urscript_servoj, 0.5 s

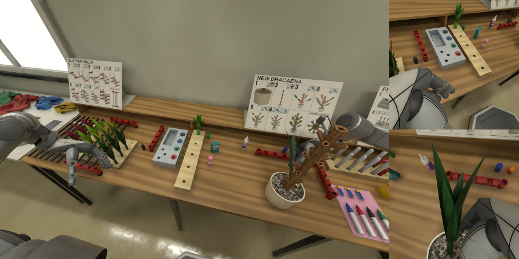R joints 56 66 -69 70 -65 76 -152, 569 -312 184, -66 52 -54, 63 1 -77, 14, tips 15 30 134, 16 72 136, 7 47 76, -11 44 68. L joints -20 60 34 131 102 -96 34, 319 427 254, -49 -50 -71, -87 19 46, 104, tips 9 10 133, 25 -112 135, 7 -113 135, -11 -113 131. Torso joints 750. Base. Camera 135 19 714, 71 16 -69, 22 -98 0
servoj([0.9694, 1.1553, -1.2050, 1.2172, -1.1278, 1.3284, -2.6452]) # right
rq_move(221) # right
set_thumb([0.015, 0.030, 0.134]) # right
set_index([0.016, 0.072, 0.136]) # right
set_middle([0.007, 0.047, 0.076]) # right
set_ring([-0.011, 0.044, 0.068]) # right
servoj([-0.3531, 1.0525, 0.5848, 2.2868, 1.7831, -1.6806, 0.5903]) # left
rq_move(0) # left
set_thumb([0.009, 0.010, 0.133]) # left
set_index([0.025, -0.112, 0.135]) # left
set_middle([0.007, -0.113, 0.135]) # left
set_ring([-0.011, -0.113, 0.131]) # left
set_torso([0.750])
set_base([0.000, 0.000, 0.0000])

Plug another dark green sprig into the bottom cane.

servoj([0.9576, 1.1696, -1.1969, 1.1645, -1.1148, 1.3567, -2.7095]) # right
rq_move(220) # right
set_thumb([0.016, 0.029, 0.134]) # right
set_index([0.017, 0.073, 0.135]) # right
set_middle([0.007, 0.047, 0.080]) # right
set_ring([-0.011, 0.044, 0.071]) # right
